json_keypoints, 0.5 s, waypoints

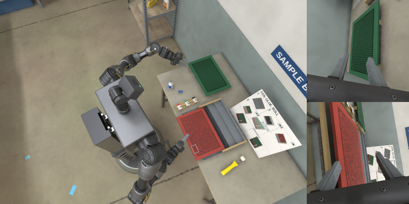R 347 -243 832, 94 29 -18, 18 5 98, 76. L 674 247 931, 64 -63 -43, -40 20 -89, 40. Base. Camera 37 -358 2161, 17 34 -92, 86 -51 -3
{"right": {"points": [234.4, -278.2, 854.0, 338.6, -245.7, 784.9, 355.7, -241.2, 879.3]}, "left": {"points": [596.7, 322.2, 982.8, 661.9, 252.7, 904.0, 686.0, 240.6, 957.2]}, "base": [0.0, 0.0, 0.000]}

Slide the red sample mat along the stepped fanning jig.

{"right": {"points": [292.5, -288.2, 853.7, 397.4, -256.0, 785.6, 413.5, -251.4, 879.8]}, "left": {"points": [598.5, 321.9, 981.6, 663.6, 252.5, 902.6, 687.8, 240.4, 955.8]}, "base": [0.1, -0.1, 0.000]}
